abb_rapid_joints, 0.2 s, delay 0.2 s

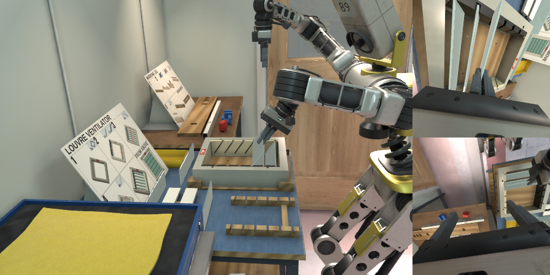R joints 141 52 -107 95 -57 111 -135, 381 -270 346, 0 0 -100, 0 100 0, 110. L joints 106 8 -105 117 65 -83 20, 403 -27 110, 58 0 -82, 82 -5 57, 3. Torso joints 358. Base. Camera 456 1214 609, 11 -93 -36, -99 -9 -6
T_ROB_R: MoveAbsJ [140.8,51.8,-106.9,94.9,-56.8,110.9,-135.3], vmax, fine, tool0;
T_ROB_R: g_MoveTo 110.0;
T_ROB_L: MoveAbsJ [106.3,7.7,-105.4,116.8,65.1,-83.2,20.4], vmax, fine, tool0;
T_ROB_L: g_MoveTo 3.2;
Set_torso [357.8];
Set_base [0.0,0.0,0.0];

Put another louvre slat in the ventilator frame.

T_ROB_L: MoveAbsJ [104.1,9.3,-107.4,115.9,61.3,-79.9,19.2], vmax, fine, tool0;
T_ROB_L: g_MoveTo 0.0;
